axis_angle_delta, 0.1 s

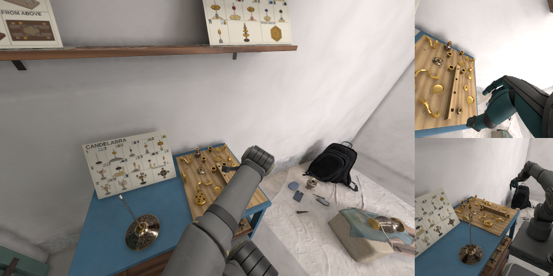R 298 -128 272, 0 0 -100, 80 -60 0, 36, tips 13 6 105, 13 72 105, 5 37 62. Base. Camera 21 128 708, 76 -29 -59, -36 -93 0

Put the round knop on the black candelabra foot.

position: 3.1 -2.0 -2.6; rotation: 0.32 -0.44 0.84 5.4; gripper: 3.6; thumb: 0.0 -0.1 0.0; index: 0.0 0.0 0.0; middle: 0.0 0.0 -0.1
